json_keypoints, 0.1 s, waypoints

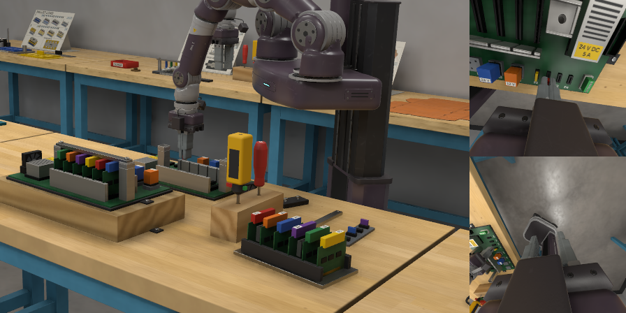R 156 -477 1128, 0 0 -100, -75 -66 0, 40. L 327 -145 914, 0 0 -100, 66 -75 0, 4. Base. Camera 624 1849 1415, -21 -95 -24, -98 21 4
{"right": {"points": [156.2, -477.7, 1248.5, 178.8, -457.5, 1128.6, 134.1, -497.1, 1128.4]}, "left": {"points": [327.1, -144.7, 1033.9, 334.7, -154.3, 913.9, 318.9, -136.2, 913.8]}, "base": [0.0, 0.0, 0.000]}

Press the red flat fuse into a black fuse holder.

{"right": {"points": [156.0, -477.2, 1248.8, 178.2, -456.7, 1128.8, 134.0, -496.8, 1128.7]}, "left": {"points": [327.1, -145.0, 1023.9, 333.3, -152.8, 903.9, 320.3, -137.7, 903.9]}, "base": [0.0, 0.0, 0.001]}
